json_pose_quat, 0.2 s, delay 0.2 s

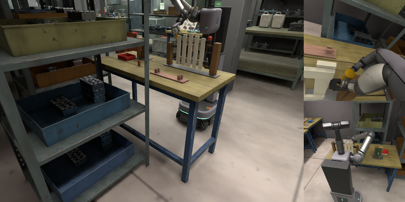R 539 -25 1054, 20 37 -91, 87 -50 -1, 6, tips 13 25 104, 14 50 105, 6 38 53, -8 36 47. Base. Camera 1838 916 1273, -65 -60 -46, -68 73 1
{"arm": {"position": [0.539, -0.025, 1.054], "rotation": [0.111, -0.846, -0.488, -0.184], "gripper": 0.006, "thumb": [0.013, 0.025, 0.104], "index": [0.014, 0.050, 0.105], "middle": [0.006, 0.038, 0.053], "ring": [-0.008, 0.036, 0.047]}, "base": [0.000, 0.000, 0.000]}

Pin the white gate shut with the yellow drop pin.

{"arm": {"position": [0.547, -0.026, 1.055], "rotation": [0.110, -0.846, -0.488, -0.186], "gripper": 0.000, "thumb": [0.015, 0.036, 0.101], "index": [0.015, 0.039, 0.101], "middle": [0.005, 0.038, 0.052]}}
